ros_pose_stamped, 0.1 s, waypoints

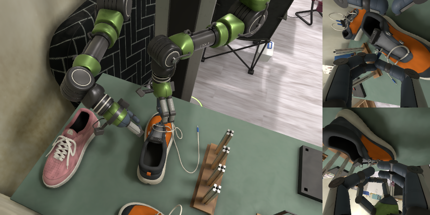R 471 -52 143, -23 48 -85, -64 -73 -24, 5, tips 0 -12 129, 12 11 130, -12 11 131. L 438 32 144, 66 30 -69, -58 -39 -72, 0, tips 0 5 129, 12 -7 132, -12 -4 131. Base. Camera 810 71 790, -55 -8 -83, -22 98 4
right_pose: {position: {x: 0.4710, y: -0.0522, z: 0.1433}, orientation: {x: -0.909, y: 0.311, z: 0.195, w: 0.196}}
right_gripper: {position: 0.0052}
right_thumb: {thumb_x: 0.0000, thumb_y: -0.0116, thumb_z: 0.1294}
right_index: {index_x: 0.0115, index_y: 0.0106, index_z: 0.1302}
right_middle: {middle_x: -0.0115, middle_y: 0.0108, middle_z: 0.1311}
left_pose: {position: {x: 0.4375, y: 0.0325, z: 0.1445}, orientation: {x: -0.801, y: 0.452, z: -0.231, w: 0.316}}
left_gripper: {position: 0.0000}
left_thumb: {thumb_x: 0.0000, thumb_y: 0.0054, thumb_z: 0.1291}
left_index: {index_x: 0.0115, index_y: -0.0068, index_z: 0.1318}
left_middle: {middle_x: -0.0115, middle_y: -0.0043, middle_z: 0.1309}
base: {forward: 0.0000, left: 0.0000, turn_left: 0.000}

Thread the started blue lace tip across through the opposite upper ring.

right_pose: {position: {x: 0.4706, y: -0.0500, z: 0.1388}, orientation: {x: -0.911, y: 0.307, z: 0.192, w: 0.198}}
right_gripper: {position: 0.0053}
right_thumb: {thumb_x: 0.0000, thumb_y: -0.0118, thumb_z: 0.1296}
right_index: {index_x: 0.0115, index_y: 0.0108, index_z: 0.1301}
right_middle: {middle_x: -0.0115, middle_y: 0.0107, middle_z: 0.1312}
left_pose: {position: {x: 0.4440, y: 0.0263, z: 0.1330}, orientation: {x: -0.803, y: 0.450, z: -0.229, w: 0.317}}
left_thumb: {thumb_x: 0.0000, thumb_y: 0.0023, thumb_z: 0.1274}
left_index: {index_x: 0.0115, index_y: -0.0030, index_z: 0.1295}
left_middle: {middle_x: -0.0115, middle_y: -0.0017, middle_z: 0.1294}
base: {forward: 0.0004, left: -0.0002, turn_left: 0.000}
